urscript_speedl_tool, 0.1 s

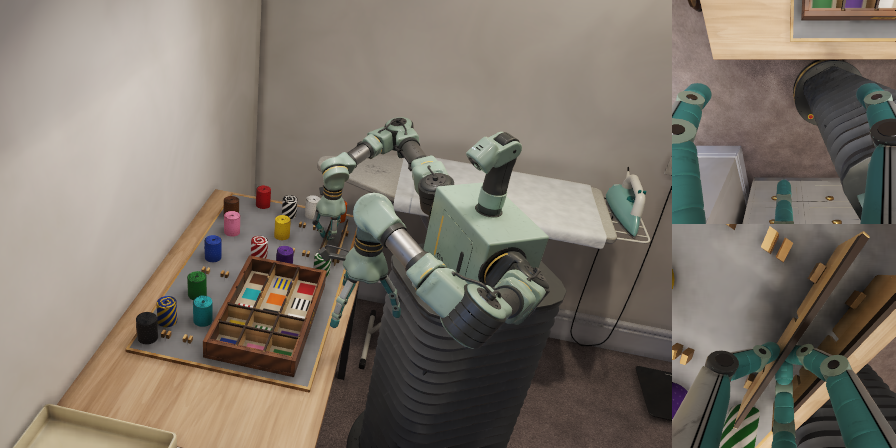R 92 1158 1724, 1 100 0, 98 -1 -19, 5, tips 0 -13 147, 6 5 147, -9 5 146. L 142 888 1058, 0 100 0, -33 1 95, 142, tips 0 82 147, 71 -41 147, -71 -41 147. Base. Camera 2014, 6 54 84, 99 -10 0

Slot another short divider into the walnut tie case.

speedl(in_tool([0.002, -0.002, -0.141, 0.00, 0.00, 0.00]), a=5) # right
rq_move(223) # right
set_thumb([0.000, 0.093, -0.071]) # right
set_index([-0.110, -0.063, -0.132]) # right
set_middle([0.107, -0.055, -0.123]) # right
speedl(in_tool([0.000, 0.000, 0.000, 0.00, 0.00, 0.00]), a=5) # left
rq_move(0) # left
set_thumb([0.000, 0.000, 0.000]) # left
set_index([0.000, 0.000, 0.000]) # left
set_middle([0.000, 0.000, 0.000]) # left
set_base([0.000, 0.000, 0.00])
